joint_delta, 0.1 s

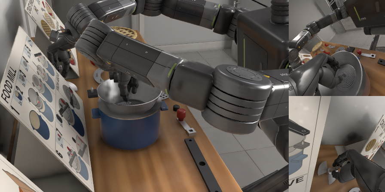R joints 113 26 -103 70 -113 85 -94, 674 -219 72, 0 -1 -100, 75 -66 0, 11, tips 15 32 124, 24 57 126, 6 58 125, -10 41 66, -21 39 60. L joints 114 32 -94 79 143 -81 -68, 481 64 131, -8 -9 -99, 41 90 -11, 22, tips 15 -28 124, 24 -66 125, 6 -65 125, -10 -40 61, -22 -39 55. Torso joints 192. Base. Camera 562 841 556, -14 -86 -49, -99 16 0

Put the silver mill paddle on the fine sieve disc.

R500499500500500500500489t500503500i500496500m500495500r500500499l500500500 L533528506508493512565501t500501500i500500500m501500500r500500503l500500501
